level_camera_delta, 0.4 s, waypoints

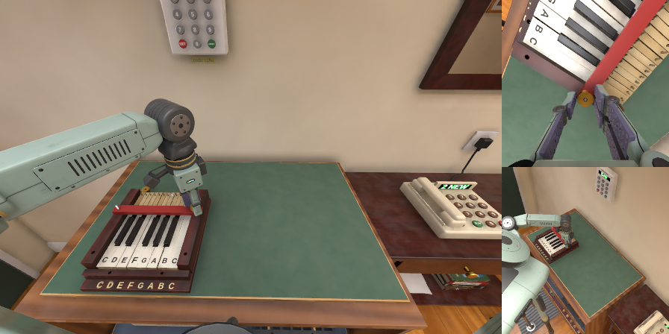R -152 411 339, 0 100 0, -54 0 84, 31. Base. Camera 518, 0 64 77, 100 0 0

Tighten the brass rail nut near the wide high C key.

R500500500500501500469 B500500500
